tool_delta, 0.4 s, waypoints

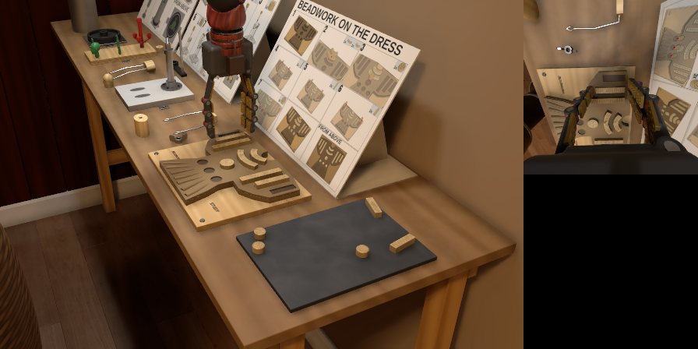R -67 520 1064, 0 100 0, 89 0 46, 71. Camera 579, 0 52 86, 100 0 0

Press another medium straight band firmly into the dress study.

R496525494488500500500
